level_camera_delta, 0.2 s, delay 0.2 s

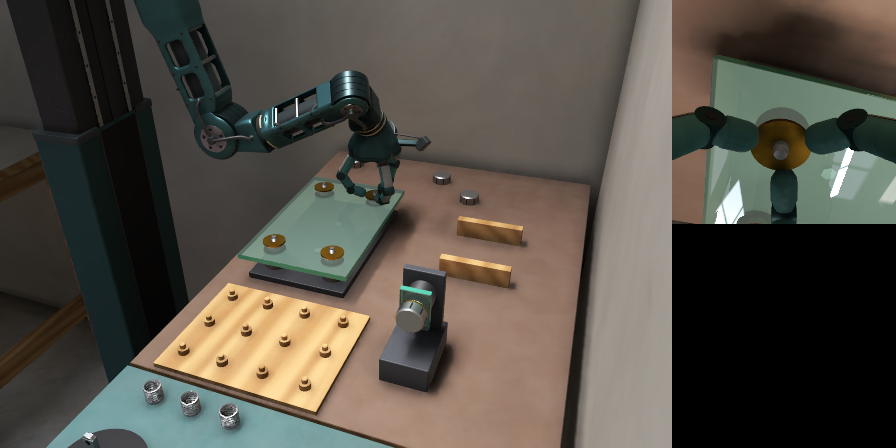R 58 562 1060, -1 100 3, -63 2 -77, 33, tips 0 -27 136, 21 12 136, -20 12 136. Base. Camera 619, -2 51 86, 100 3 0

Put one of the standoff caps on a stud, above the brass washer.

R500490500500501500511t500494500i507503500m493504500
